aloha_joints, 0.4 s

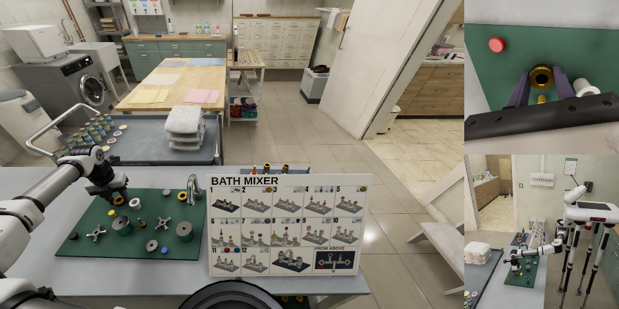R joints -86 96 102 82 82 79 -8, 648 422 886, 0 0 -100, 23 -97 0, 39. Torso joints 662. Base. Camera 254 0 1461, 75 0 -66, 0 -100 0
[-1.503, 1.680, 1.783, 1.439, 1.434, 1.378, -0.146, 0.35, 0.662, 0.000, 0.000, 0.000]

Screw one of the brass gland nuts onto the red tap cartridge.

[-1.476, 1.750, 1.730, 1.497, 1.380, 1.428, -0.256, 0.28, 0.662, 0.000, 0.000, 0.000]
